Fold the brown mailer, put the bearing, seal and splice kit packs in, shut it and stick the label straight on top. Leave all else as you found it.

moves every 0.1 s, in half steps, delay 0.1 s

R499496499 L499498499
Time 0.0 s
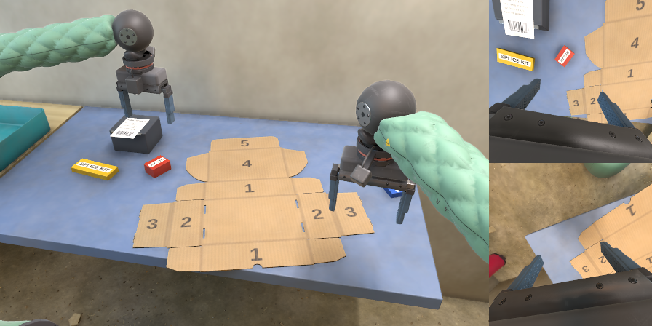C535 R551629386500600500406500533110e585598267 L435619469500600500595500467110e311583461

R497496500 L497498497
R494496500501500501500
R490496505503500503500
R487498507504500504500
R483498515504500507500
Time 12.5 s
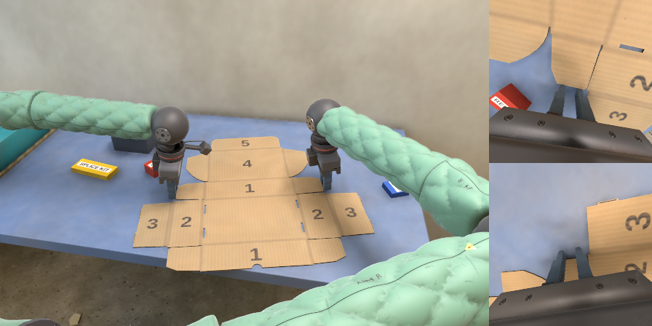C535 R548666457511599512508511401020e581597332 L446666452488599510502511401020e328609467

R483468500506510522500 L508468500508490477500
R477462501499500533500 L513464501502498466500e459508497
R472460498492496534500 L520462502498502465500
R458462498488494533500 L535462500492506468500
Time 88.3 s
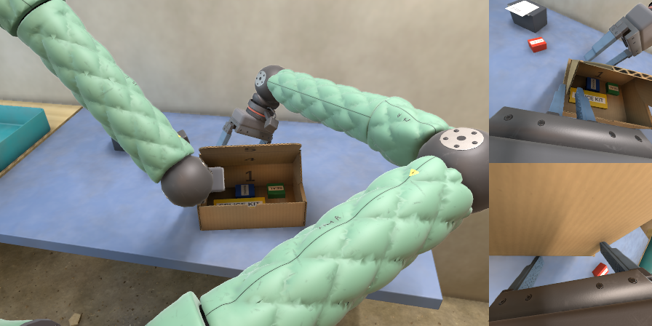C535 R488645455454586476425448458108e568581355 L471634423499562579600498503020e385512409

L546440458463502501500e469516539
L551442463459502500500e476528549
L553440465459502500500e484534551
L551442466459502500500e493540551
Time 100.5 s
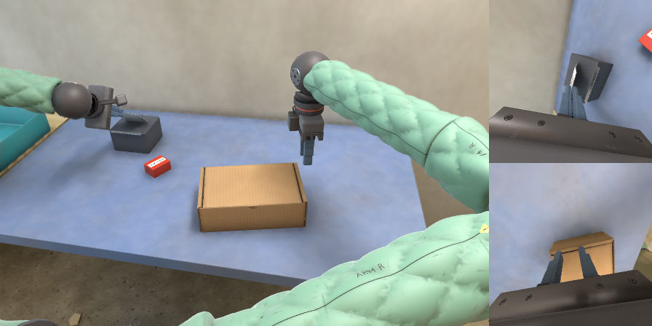C535 R531636444500600500504500400030e580581327 L407629501519557580487582444000e275563441

L576482440500492500500e597466531
L587498437500492500500e614470536
L589502435500494500500e617474534
L587500434500494500500e621478529
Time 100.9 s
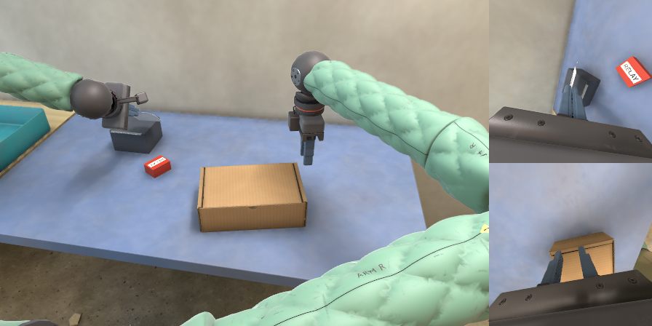C535 R532637444500600500504500400030e579581327 L423625489515557581490582444000e291555445

L584498434500492500500e622480525
L586498433500492500500e626484521
L586500435500492500500e625488516
L586500435499494499500e629492509
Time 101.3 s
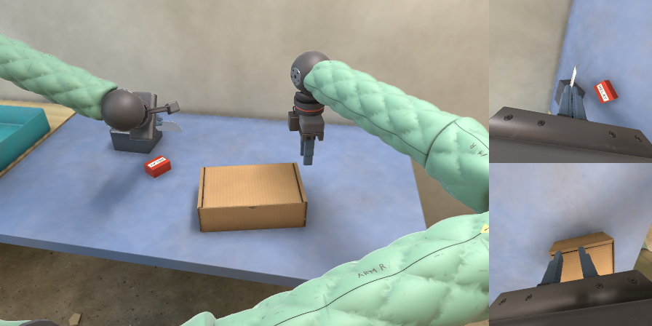C535 R532636444500600500504500400030e579581327 L441626475510557581493582443000e316549449

L586500435499494499500e625494505
L587498434500494500500e627498499
L584500434500492500500e626502495
L587498434501492499500e627504491
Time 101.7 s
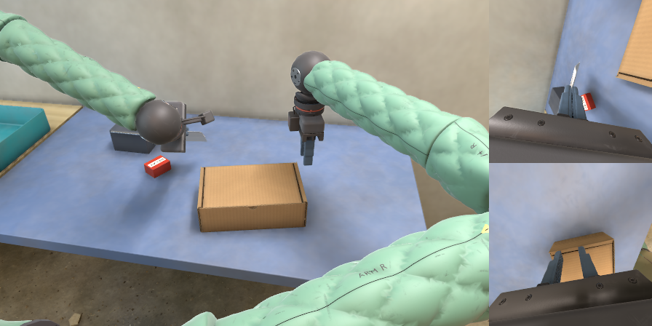C535 R532637444500600500504500400030e579581327 L460626462506558582495582443000e341546449

L586498435501492499500e624508488
L587500434500494500500e623512484
L586500435500494500500e617514478
L587498434500494500500e619516473
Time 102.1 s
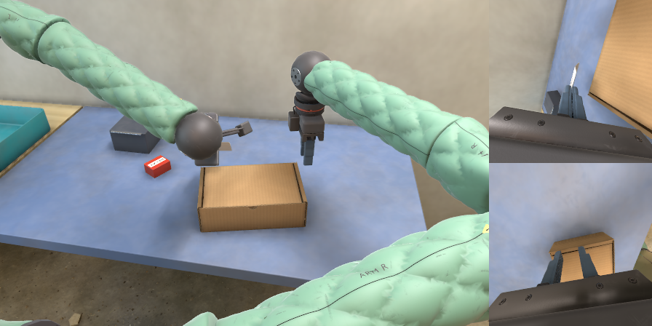C535 R532636444500600500504500400030e579581327 L478627449502558582499582442000e365545446

L583498435500492500500e612516469
L572498444
L557500455501496499500
L533498474
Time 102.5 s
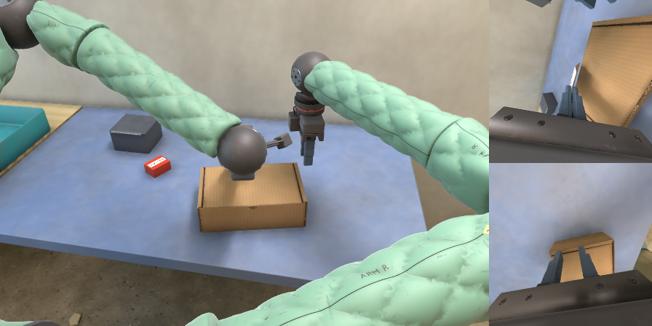C535 R532637444500600500504500400030e579581327 L495627437498557582501582443000e387547439

hold
L497496500499500499500
hold
L497498497
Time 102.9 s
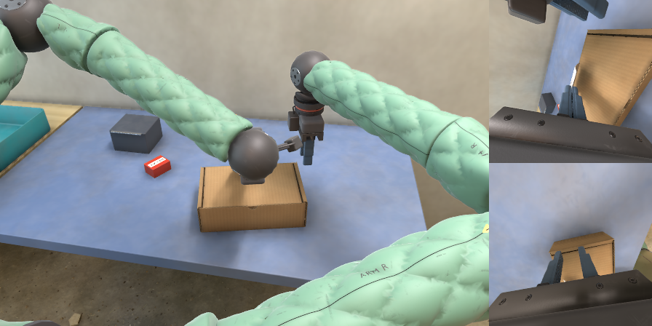C535 R531636444500600500504500400030e579581328 L498627435497558582502582442000e392548437

L497502494
L495508490
L497522480
R493498499 L498536470
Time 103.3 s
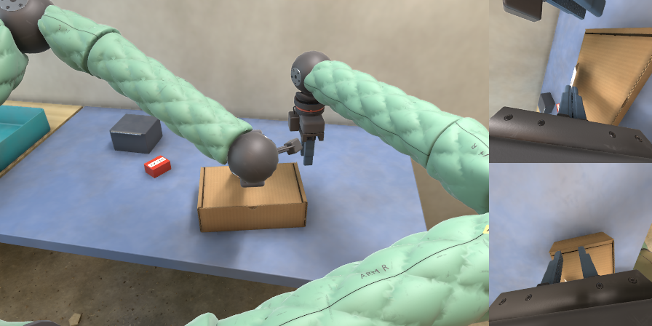C535 R532636444500600500504500400030e579581327 L498629433497558582502582442000e392548437

R469502498 L499544469e537526496
R440506496 L498544473
R412508494 L495540482
R398510494e484496546 L495536487
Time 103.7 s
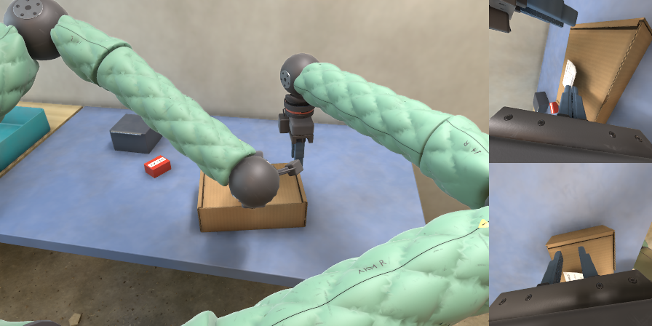C535 R524638444500600500504500400030e579581330 L498638428497557582502582443000e398552437

R392512495e480490550 L497528494
R395514494e479494554 L498522496
R415528494e483504547
R443540496e490514537 L498502496
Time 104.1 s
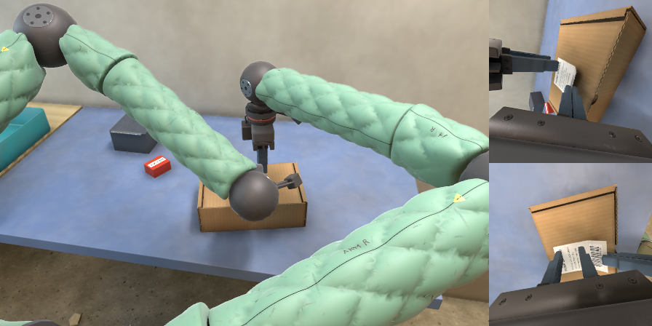C535 R503641443501600500504500400030e575578339 L497644427497558582502582442000e400556437

R470540497e496522524
R489528497e499520516 L499496499500500500516
R497518497e502516507
R499510499501502501500e502514504 L497494494
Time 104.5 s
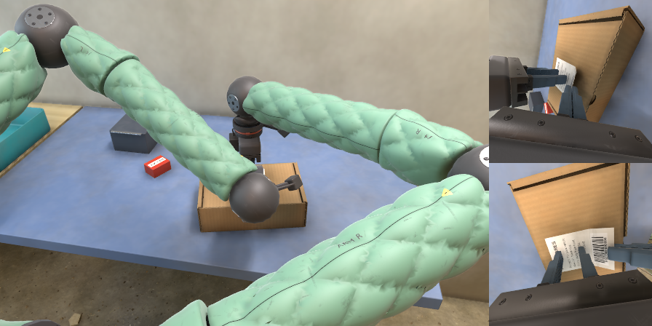C535 R498648442500600500504500400030e574580343 L498644427497558582502582442000e401556437

R499510499507502501500e504514496 L499488466
R499510499511500500500 L498478435500500500534e528488474
R499510499508500500500 L476456417e518440451
R500508497 L453442428e493426458
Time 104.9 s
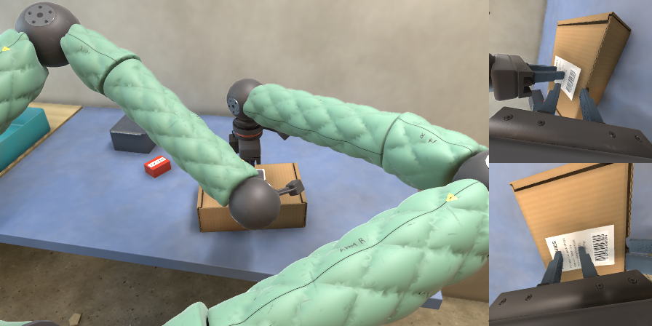C535 R497648442500600506504506400030e574580341 L497642418497558582502582442047e403554435

R498494496 L440438444e475430468
R498480490 L444450461e473430461
R500478462 L465468478e485448466
R501486438 L486484489
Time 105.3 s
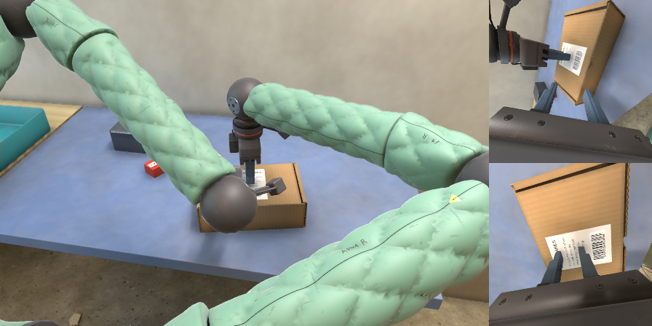C535 R497647441500600506504506400030e575580340 L487631408497557582502582443050e399537426

R501504449
R498518476
R496522496
R497516500
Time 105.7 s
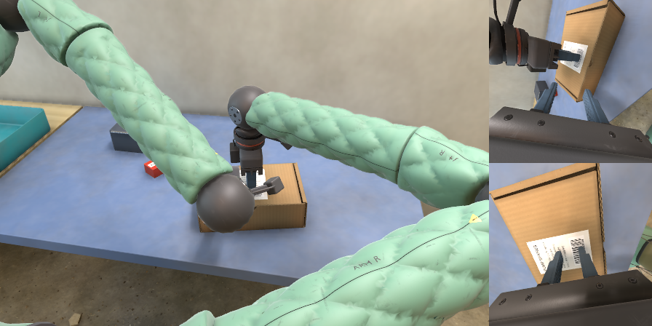C535 R498648433500600506504506400031e578582333 L486630407497558582502582442050e398534423

R499510499
R499504499
R500476500
R507444501501500501520e498484490
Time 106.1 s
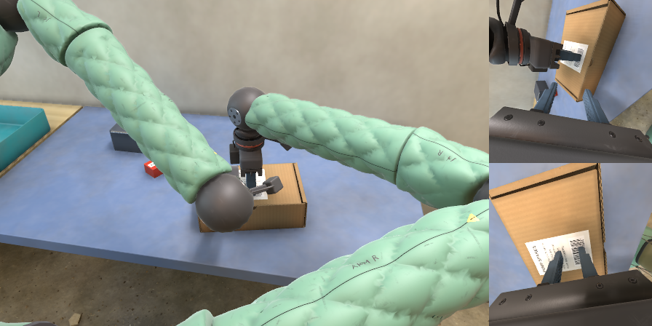C535 R498649433500600506504506400030e578582333 L486630407497558582502582442050e398534424

R534420508e502482477
R564420511e506488467
R588432517e510500466
R595442519e509504470
